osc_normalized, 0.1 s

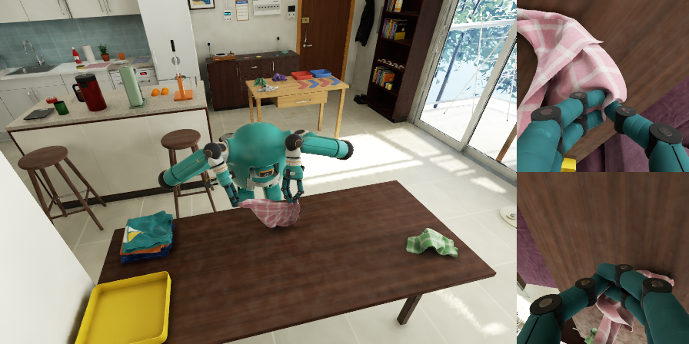R 518 -200 227, 39 26 -88, -92 7 -39, 0, tips 0 -3 144, 12 2 146, -12 7 146. L 554 33 229, 34 -11 -93, 77 61 21, 0, tips 0 9 146, 12 -6 147, -12 -5 146. Base. Camera 1347 -244 959, -81 14 -58, 21 98 -5

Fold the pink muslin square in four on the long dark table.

[0.032, 0.060, 0.072, -0.006, -0.038, -0.017, 1.00, 0.000, 0.000, 0.000, 0.000, 0.000, 0.000, 0.000, 0.000, 0.000, -0.014, 0.075, 0.072, 0.001, -0.051, -0.030, 1.00, 0.000, 0.000, 0.000, 0.000, 0.000, 0.000, 0.000, 0.000, 0.000, 0.000, 0.000, 0.000]
